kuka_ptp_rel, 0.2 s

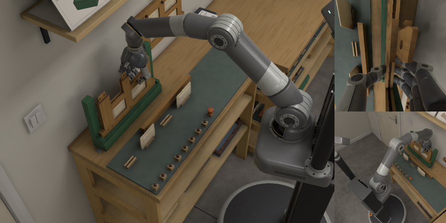R joints 6 40 -6 73 -17 73 -17, 733 -111 186, 9 -2 -100, 96 -26 10, 14, tips 0 -20 176, 30 17 178, 0 17 178, -30 17 178. Torso joints 779. Base. Camera 113 1133 1505, 24 -62 -75, -95 -31 -5

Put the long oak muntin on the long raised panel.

PTP_REL {A1 0.02, A2 0.21, A3 0.03, A4 0.16, A5 0.15, A6 -0.43, A7 0.14}
GRIP(0.0)
SET_thumb({thumb_x 0.0, thumb_y -16.1, thumb_z 8.5})
SET_index({index_x 0.0, index_y 8.5, index_z 3.2})
SET_middle({middle_x 0.0, middle_y 9.3, middle_z 3.6})
SET_ring({ring_x 0.0, ring_y 8.2, ring_z 3.2})
